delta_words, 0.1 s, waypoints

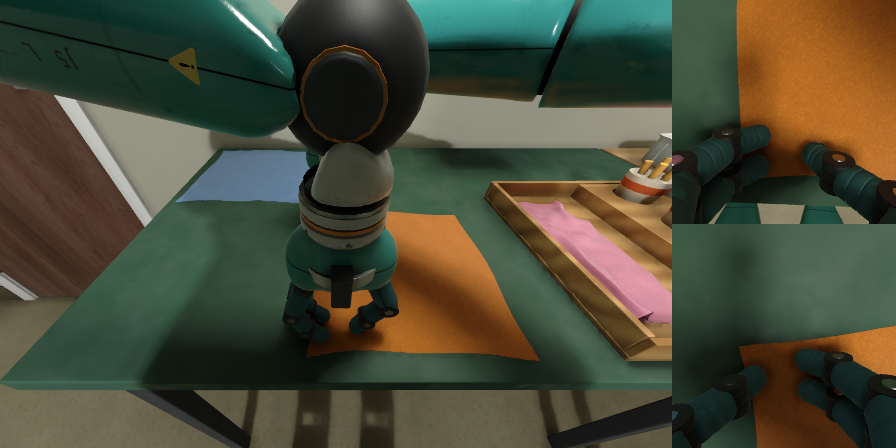R 3 255 332, 2 100 1, 100 -2 -2, 20, tips 0 -21 146, 12 16 147, -12 17 147. L 2 256 132, -2 100 0, 100 2 -2, 21, tips 0 21 145, 12 -17 147, -12 -18 147. Base. Head 0 40. Camera 273, 0 64 77, 100 0 0

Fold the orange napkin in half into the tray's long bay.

R right 3 down 3 tipright 1 close 7t500500500i500492500m500492500 L left 3 down 3 tipaway 0 close 4t500501500i500506500m500506500 B500500500 E495500
